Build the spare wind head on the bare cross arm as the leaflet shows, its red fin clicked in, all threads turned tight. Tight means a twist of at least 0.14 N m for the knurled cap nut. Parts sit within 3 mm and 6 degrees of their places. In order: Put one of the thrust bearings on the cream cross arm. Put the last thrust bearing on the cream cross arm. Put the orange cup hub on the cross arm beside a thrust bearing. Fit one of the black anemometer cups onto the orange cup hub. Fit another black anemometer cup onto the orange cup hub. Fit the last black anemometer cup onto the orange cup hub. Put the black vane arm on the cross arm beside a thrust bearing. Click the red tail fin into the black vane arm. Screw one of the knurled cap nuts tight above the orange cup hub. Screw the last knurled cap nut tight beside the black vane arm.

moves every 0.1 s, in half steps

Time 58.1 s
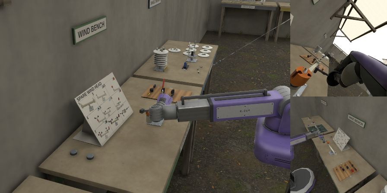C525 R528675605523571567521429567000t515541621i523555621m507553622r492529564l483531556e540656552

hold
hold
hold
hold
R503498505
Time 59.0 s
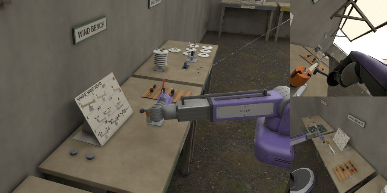C525 R529676606523571567521429568000t515541621i524554621m506554622r492529564l483531556e540656552

hold
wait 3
R502502502499504504500
R502508502498508510500
R500512502499512516500
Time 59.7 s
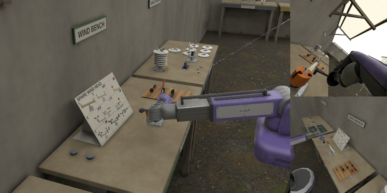C525 R528677606522572566526431567000t515541621i524554621m506554622r492529564l483531556e539657553

R500512502499514518500
R500510502497512516500
R500508502498508512500
R500504502499506506500
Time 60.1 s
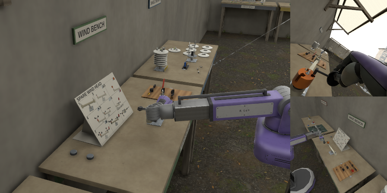C525 R528679606520575564538434565000t515541621i524554621m506554622r492529564l483531556e536657554

R502504502t503511495
hold
R504504501
R502506500500500502500
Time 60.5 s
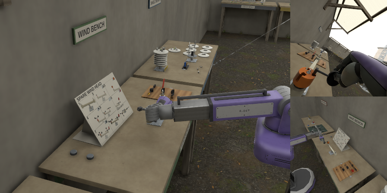C525 R528680606520575563538435565000t515541621i524554621m506553622r492529564l483531556e535658554

R502508500
R502510502
R504514503
R502514502
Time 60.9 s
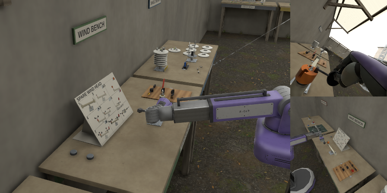C525 R528683606520575563539435565000t515541621i524554621m506553622r492529564l483531556e536660554

R502514500
Rt503512495i498493498
Rt503514494i498492497m499494497
Rt503516493i498491497
